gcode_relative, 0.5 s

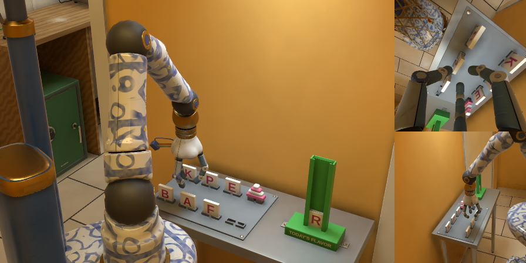R 392 216 99, 1 0 -100, 95 32 1, 35, tips 0 -26 147, 22 13 146, -22 13 147. Camera -435 -804 940, 57 68 -46, 76 -65 -1

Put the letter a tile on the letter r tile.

G91 G1 X0.9 Y-2.5 Z-32.4 A0.0 B0.0 C0.0 S35.9
